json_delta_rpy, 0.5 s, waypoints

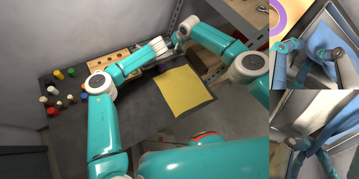R 694 -93 46, 36 -6 -93, 89 31 33, 1, tips 0 -9 120, 101 0 103, 0 6 119, -28 0 124. L 624 106 45, 48 12 -87, 82 29 49, 0, tips 0 9 121, 30 0 124, 0 -5 119, -98 0 107. Base. Camera 157 237 642, 40 -8 -91, -12 -99 4

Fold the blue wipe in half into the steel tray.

{"right": {"position": {"x": -4.5, "y": -2.6, "z": -0.8}, "rotation": {"roll": -0.4, "pitch": 1.3, "yaw": 0.0}, "grip": 0.00, "thumb": {"thumb_x": 0.0, "thumb_y": 6.5, "thumb_z": -3.5}, "index": {"index_x": -0.6, "index_y": 0.0, "index_z": 0.7}, "middle": {"middle_x": 0.0, "middle_y": -9.4, "middle_z": -5.9}, "ring": {"ring_x": 0.3, "ring_y": 0.0, "ring_z": -0.1}}, "left": {"position": {"x": -4.4, "y": -1.0, "z": -1.5}, "rotation": {"roll": -1.7, "pitch": 5.6, "yaw": -0.1}, "thumb": {"thumb_x": 0.0, "thumb_y": -6.6, "thumb_z": -3.7}, "index": {"index_x": -0.3, "index_y": 0.0, "index_z": -0.1}, "middle": {"middle_x": 0.0, "middle_y": 8.9, "middle_z": -5.3}, "ring": {"ring_x": 0.0, "ring_y": 0.0, "ring_z": -0.5}}, "base": {"forward": -0.1, "left": 0.0, "turn_left": 0.0}}
